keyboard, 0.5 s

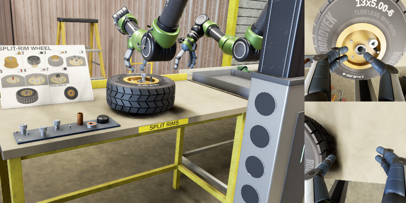R 179 249 1529, -15 98 16, 74 0 67, 99, tips 0 -58 146, 12 58 147, -12 57 147. L -62 241 1356, 0 100 1, 90 -1 43, 37, tips 0 29 146, 12 -25 146, -12 -25 146. Base. Camera 436, 1 29 96, 100 -5 0

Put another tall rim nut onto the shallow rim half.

L> a74 f20 s91 q7 x1
